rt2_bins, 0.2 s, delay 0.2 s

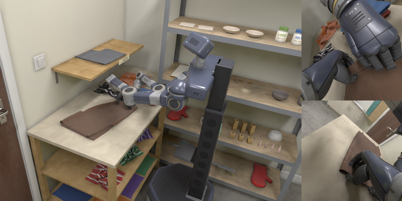R 487 -41 818, 1 13 -99, 12 98 13, 32, tips 15 23 124, 21 70 125, 4 70 125, -13 69 122, -28 72 109. L 597 -53 817, 1 11 -99, 7 99 11, 32, tips 15 -23 125, 21 -71 125, 4 -69 125, -13 -70 121, -28 -72 110. Base. Camera -230 1429 1837, 31 -80 -50, -91 -40 7

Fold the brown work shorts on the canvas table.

0 128 128 128 128 128 128 255 129 138 124 128 122 126 128 125 127 128 127 128 128 126 128 128 128 128 128 128 128 255 128 127 128 128 129 128 128 130 128 128 129 128 128 130 128 128 128 128
